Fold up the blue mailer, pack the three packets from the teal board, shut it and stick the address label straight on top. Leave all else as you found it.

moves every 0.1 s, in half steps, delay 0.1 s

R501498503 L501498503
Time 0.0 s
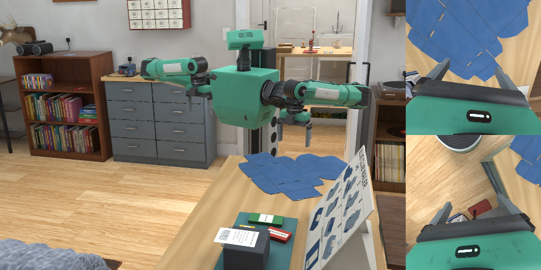C519 R494632710500600500576500435110e433590780 L585646638500600500576500434110e663612685

R501496503 L501494503
R498486504e501490498 L499486502e496486498
R498474504e501478498 L498474504e496474498
R498464504e501468498 L500462504e498464499
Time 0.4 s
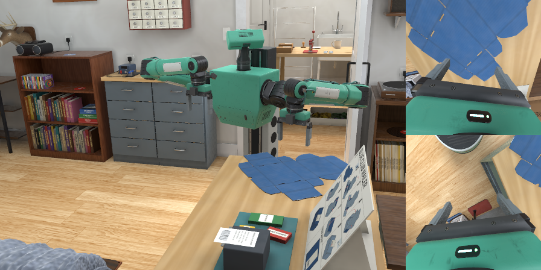C519 R494629709500600500576500435110e433588780 L585643638500600500576500434110e662610685

R500456504e502462496 L500454504e496460498
R501446503e503456497 L501446503e496452498
R501450503e503458497 L501450503e496454498
R500458504e502462496 L498456504e496458498
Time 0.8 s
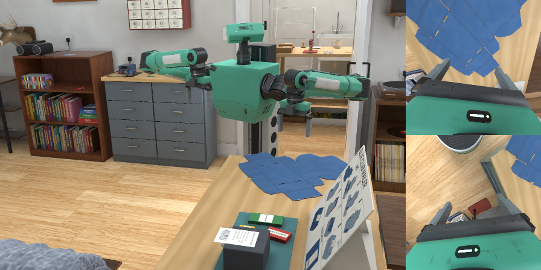C519 R494620709500600500576500435110e433581780 L585634638500600500576500434110e662603685

R498458504e501462498 L498458504e497458497
R499460502e502462496 L499458502e498458499
R501462503e502464496 L501460503e498460499
R500458504e502462496 L501458503e498460499
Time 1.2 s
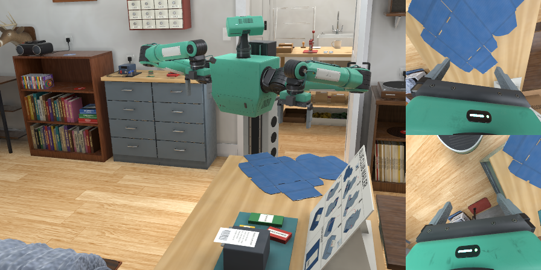C519 R494612709500600500576500435110e433572780 L585626638500600500576500434110e662594685

R500458504e501462498 L500458504e498458499
R500460504e501462498 L500458504e496458498
R500460504e502462496 L498458504e496458498
R499456502e502460496 L499456502e496456498
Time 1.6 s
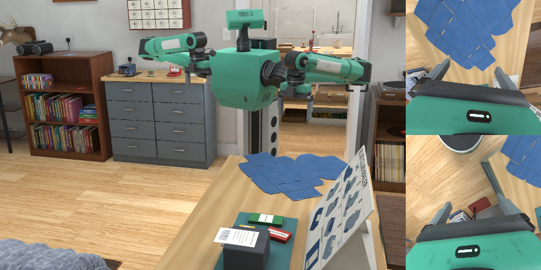C519 R494602710500600500576500435110e433562780 L585617638500600500576500434110e662584685

R499456502e502460496 L501456503e496456498
R501458503e502460496 L500456504e498456499
R500456504e502460496 L500456504e496456498
R500456504e501462498 L498456504e496456498
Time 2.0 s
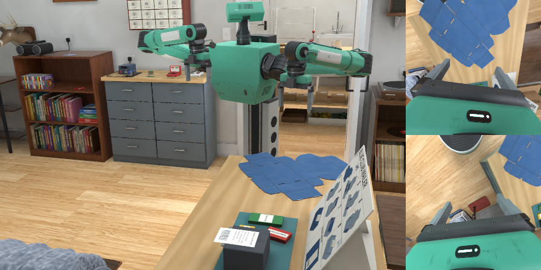C519 R494594709500600500576500435110e434555780 L585609638500600500576500435110e662577685

R498460504e501464498 L499458502e496460498
R498462504e502466496 L501460503e496462498
R501464503e502466496 L501462503e498462499
R501468503e500468496 L500468504e498462499
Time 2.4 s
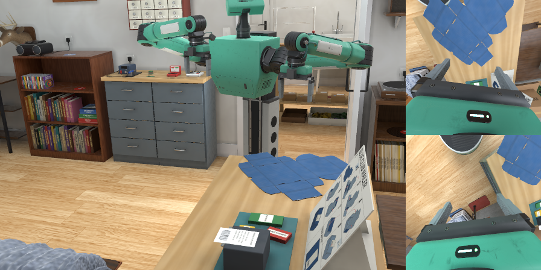C519 R494585709500600500576500435110e434545780 L585600638500600500576500435110e662567685

R500478504e497474497 L500478504e498468499
hold
hold
R499498502
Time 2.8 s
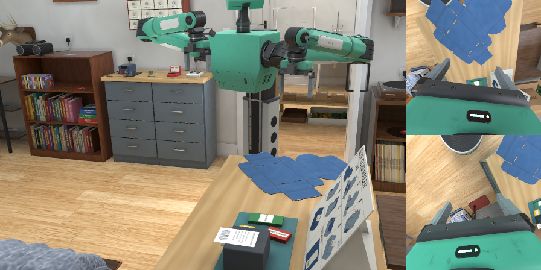C519 R494583710500600500576500435110e433542780 L585597638500600500576500435110e663564685

L499494502
hold
hold
R503498503499500497500
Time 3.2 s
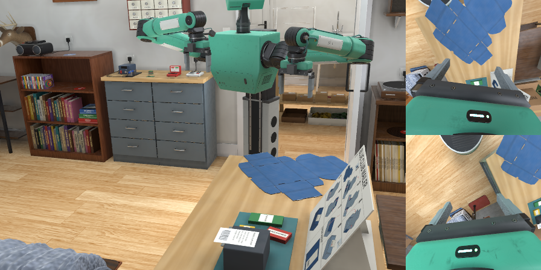C519 R494583709500600500576500435110e433542780 L585597638500600500576500435110e663563685

R507500503498500495500
R516504503499502488500e498506499
R525506503499504482500e496508500
R534508502500506476500e494514499
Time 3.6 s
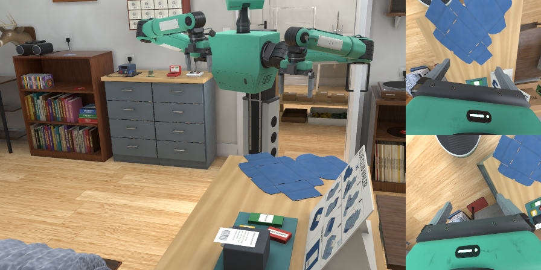C519 R497584709506600500575496434110e433542780 L585597638500600500576500434110e663563685

R543508502501508470500e491518500
R549506503500510462500e489518504
R556500502500512456500e487522505
R564494500503516451500e484530506
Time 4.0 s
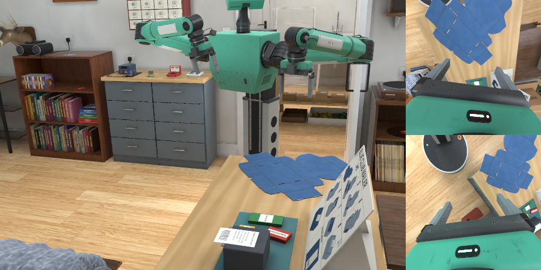C519 R506585709529596499568479429110e431545781 L585597638500600500576500435110e663563685

R565484497504520447500e484530506
R564474494505524441500e481534509
R562464489509530436500e480536511
R554454483513534433500e479540512
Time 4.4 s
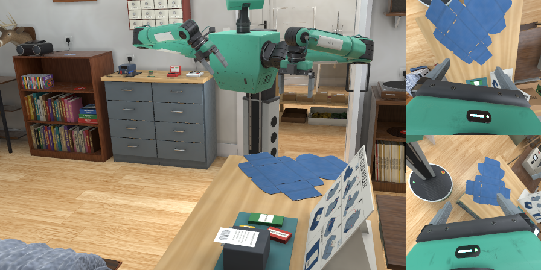C519 R522581707568573494538458417110e426552784 L585597638500600500576500435110e663563685

R542446475516538430500e479544512
R527436464520544428500e477546516
R507436455525548426500e479546517
R484438444529552426500e477550521
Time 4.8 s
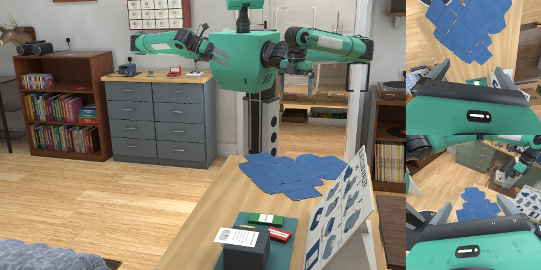C519 R528570701590539480496462408110e422558786 L585597638500600500576500434110e663563685

R459446435534556425500e480550520
R437462430538558425500e482550520
R415484426544560428500e480554524
R395508426550564428500e482552525 Le496490498
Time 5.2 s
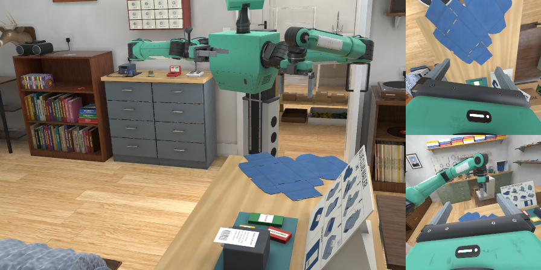C519 R519561686585501448448503415110e418567791 L585597638500600500576500435110e663564685

R382536435553564432500
R374570445558564436500
R369592460560564440500e488546525
R373620480563562443500e490552526
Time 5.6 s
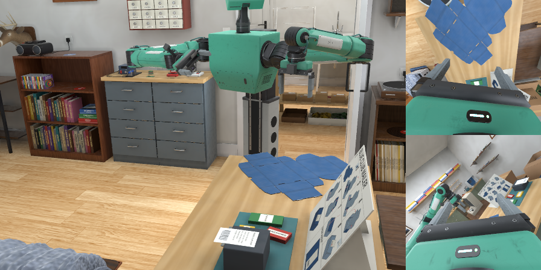C519 R491574671545499411434566465110e413579798 L585597638500600500576500434110e663563686

R380642503565560448500e489544530
R395654527567558454500e492540527
R409664551570556457500e490536531
R426660572569550463500e494534528
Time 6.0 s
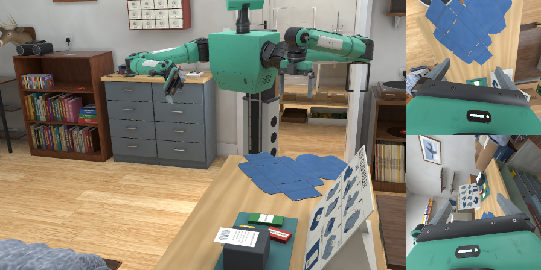C519 R468606675511536407460587529110e411588805 L585597638500600500576500434110e663563686

R441656592570546468500e494532528
R456644605568542472500e495524526
R470630614565538477500e496522524
R483612620562534480500e499526522
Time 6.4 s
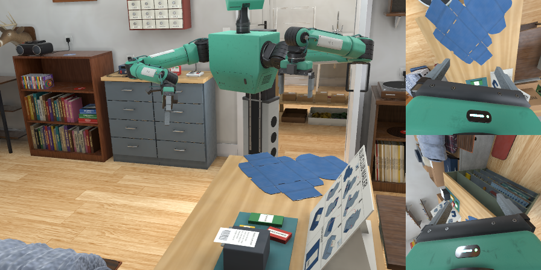C519 R457637695497575434493566575110e410594812 L585597638500600500576500435110e663563686

R491596621560530483500e501526518
R499580618557524486500e499520517
R502562611550520487500e500516515
R503548600544516489500e500514515
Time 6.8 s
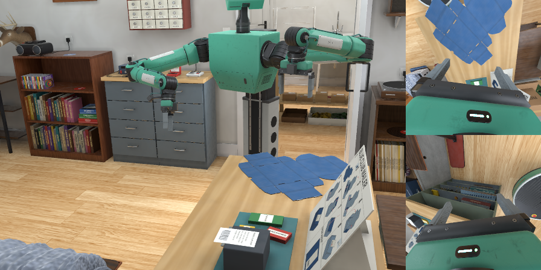C519 R456655719497595470515530594110e409599817 L585597638500600500576500435110e663563686

R506536588539512491500e501516512
R507526576533508495500
R505518562526508496500
R503510546520506496500
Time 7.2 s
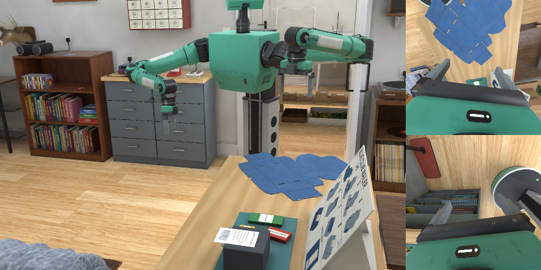C519 R457661735499600494523506597110e409601820 L585597638500600500576500435110e663563686

R502506529514502498500
R501502516
hold
hold
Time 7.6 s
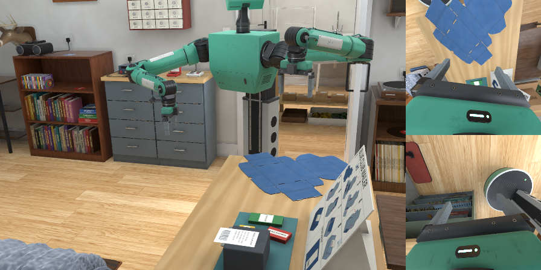C519 R457662739500600500524500597110e409601820 L585597638500600500576500435110e663563686

R499498502
hold
hold
hold
R500498504
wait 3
R499496502500502500460 L454516523495510502460
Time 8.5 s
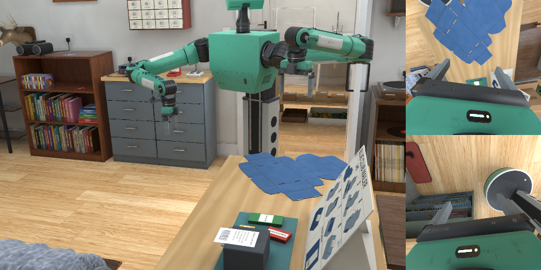C519 R457662739500600500524500597110e409601820 L585597638500600500576500435110e663563686

R500494504500502500460 L410534543489518504460
R498494504500500500460 L388542552489522506460
R498494504 L388540552488522508480
R499498502 L390542553488524508500e442466469
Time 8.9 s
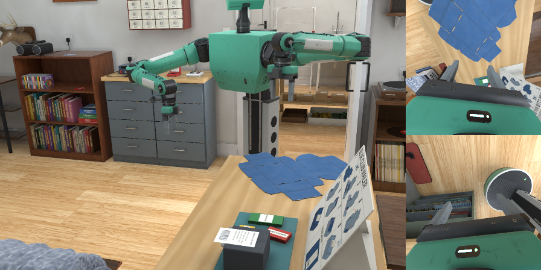C519 R457661740500600500524500597110e409601820 L567604646497600494567498426058e655558680

R501502503500500500460 L391542551488524508500e433464468
R501504503500500500460 L391540551490524508500e421466466
R501504503498500499460 L388540552490524508500e415470466
R499504502498500499460 L388538552491526511500e411476468
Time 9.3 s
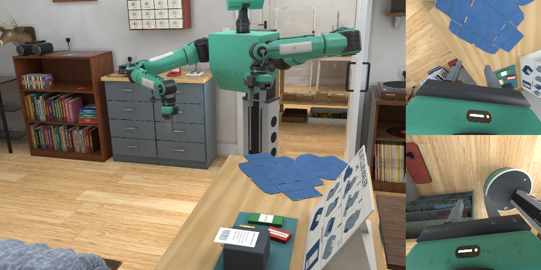C519 R457661740500600500524500597040e409601820 L547613655491599487555494417056e644552675

R500504504 L387536554494528513500e408480471
R501504503 L386536553496528514500e405490472
R501504503 L386534552495528515500e403498476
R501504503 L386534553497530516500e402502479
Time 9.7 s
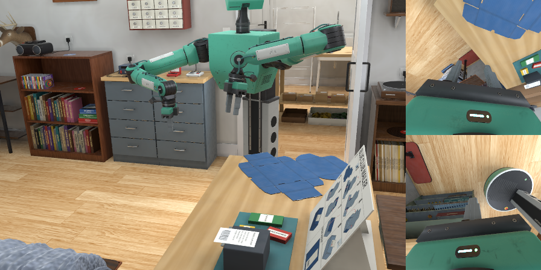C519 R457663740500600500524500597000e409602820 L523621665482597485539493408056e625548669

R501504503 L388534552497530516500e400508483
R501504503 L388538552498530514500e397516486
R501504503 L391544551498528514500e399526489
R500504500 L397554548499526517500e407538493
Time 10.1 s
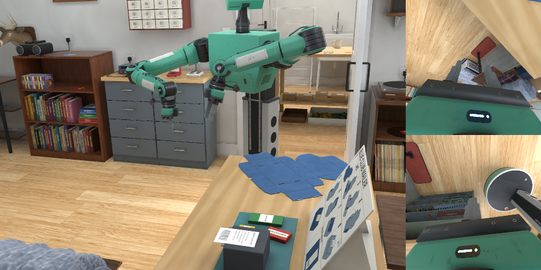C519 R457664740500600500524500597000e409602821 L499629675469594489519494402056e604549665

R500502500 L402564546501526518500e413552493
R502502501 L406572543503526517500e416558497
R502504501 L408576542505526518500e420562501
R501504503 L408578542505526518500
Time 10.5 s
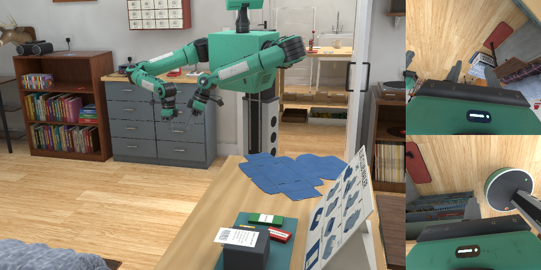C519 R457665740500600500524500597000e409602821 L478642685457590497500496400056e585558663

R501502503 L408576542505524518500
R501504503 L408578542505524518500
R502504501 L415572538503524517500e424576522
R502502501 L447544524e452548518
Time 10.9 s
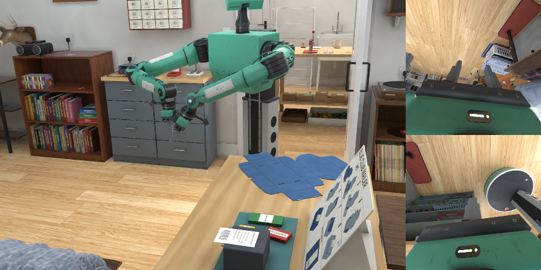C519 R457666740500600500524500597000e409604821 L456661694447584511480500402056e565577666

Re503502497 L481514509500504504500e481520507
hold
hold
hold
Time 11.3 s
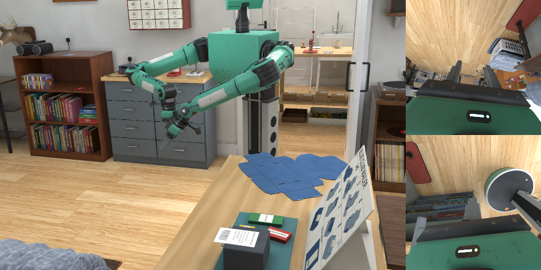C519 R457667740500600500524500597000e409604821 L451665696445582513476500403056e563579667

hold
hold
R504498500
hold
hold
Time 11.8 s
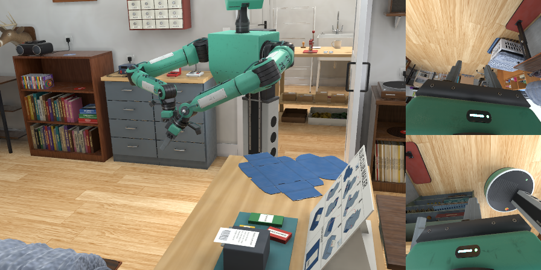C519 R457667740500600500524500597000e409604821 L451665696444582513476500403056e563579667

hold
B500499501
B501497505
B503493510
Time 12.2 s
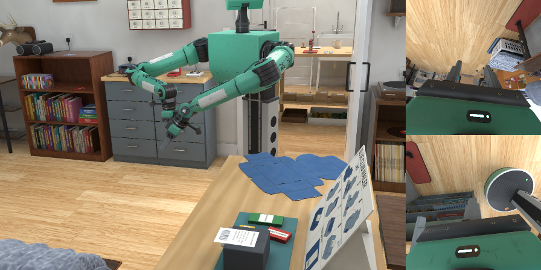C519 R457666739500600500524500597000e409604820 L451665696444582513477500403056e564579667

B505488516
R499500502 B507484521
B509481527
B510477532
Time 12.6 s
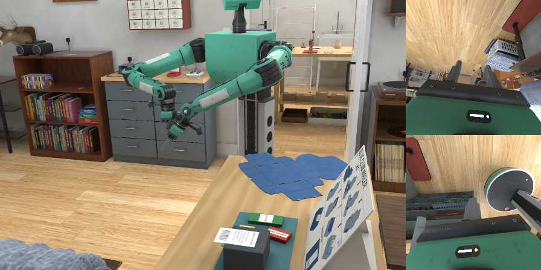C519 R455667735500600500518500598000e402604813 L452665691444582510483500401056e566579670

B512473538
B514470543
B516467547
B517463551
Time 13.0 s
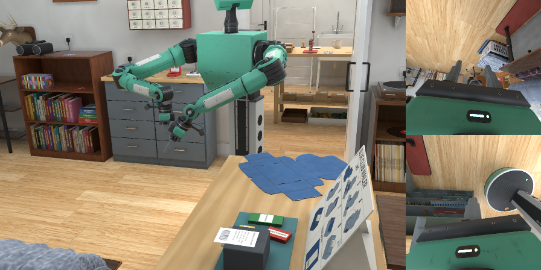C519 R453667726500600500505500600000e390604796 L455665682443582503495500400056e570579675

B519460556
B520457561
B522455565
B523452569
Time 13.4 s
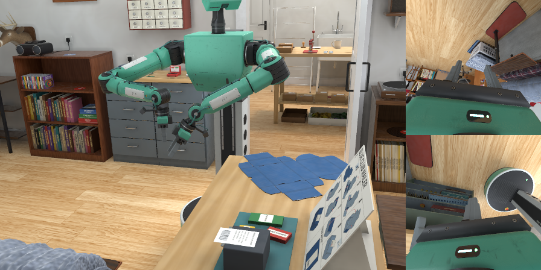C519 R451667714500600500490500600000e380604778 L460665671443582494510500401056e574579680

B525449572
B526448574
B527445578
B528444580
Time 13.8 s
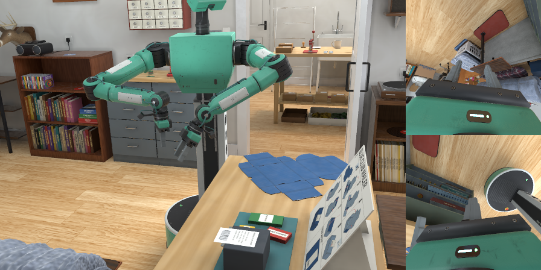C519 R451667698500600500469500595000e369604746 L469665658446582482531500405056e579579691

B529442583
B530441585
B530441585
B531439587
